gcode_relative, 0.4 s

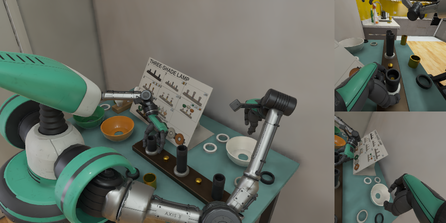R 540 -333 271, 10 11 -99, 70 70 15, 15, tips 15 26 124, 15 68 126, 7 44 74, -10 40 66, -21 39 59. L 416 11 43, -59 -16 -79, -26 97 0, 35, tips 19 -13 124, 15 -83 126, 6 -44 67, -10 -42 60, -21 -40 54. Base. Camera -140 -652 823, 57 59 -57, 71 -70 -1

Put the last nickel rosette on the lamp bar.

T1 G91 G1 X0.1 Y0.0 Z-0.6 A0.0 B0.0 C0.0 S15.0
T1 M100 (thumb) 0.0 -1.6 0.0
T1 M100 (index) -1.0 1.2 -0.5
T2 G91 G1 X0.0 Y0.0 Z0.0 A0.0 B0.0 C0.0 S44.8
T2 M100 (thumb) -2.3 5.0 0.1
T2 M100 (index) 0.0 -3.8 0.0
T2 M100 (middle) 0.0 0.6 5.3
T2 M100 (ring) 0.5 1.6 2.5
T2 M100 (little) -0.1 1.7 4.0
